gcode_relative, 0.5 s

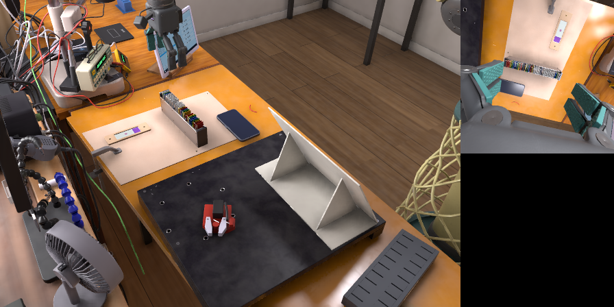R 655 -720 248, 1 0 -100, -10 -100 0, 112. Base. Camera 1157 195 824, -46 -59 -67, -78 62 -1

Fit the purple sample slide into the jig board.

G91 G1 X-4.1 Y2.2 Z2.6
